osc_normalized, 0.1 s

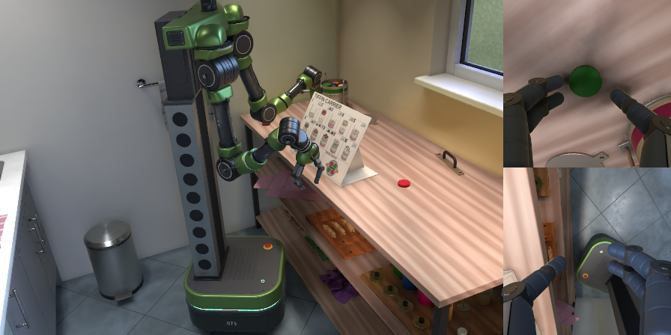R 395 -337 901, -1 0 -100, -83 -56 1, 48, tips 0 -33 146, 12 32 146, -12 32 147. L 416 595 825, 0 0 -100, 16 99 0, 55, tips 0 37 145, 12 -35 147, -12 -35 147. Base. Camera 452 -1870 1762, -15 88 -45, 99 12 -9

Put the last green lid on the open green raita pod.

[0.000, 0.000, 0.000, 0.000, 0.000, 0.000, 0.23, 0.000, 0.000, 0.000, 0.000, 0.000, 0.000, 0.000, 0.000, 0.000, -0.002, 0.002, -0.032, 0.000, 0.000, 0.000, 0.12, 0.000, 0.000, 0.000, 0.000, 0.000, 0.000, 0.000, 0.000, 0.000, 0.000, 0.000, 0.000]
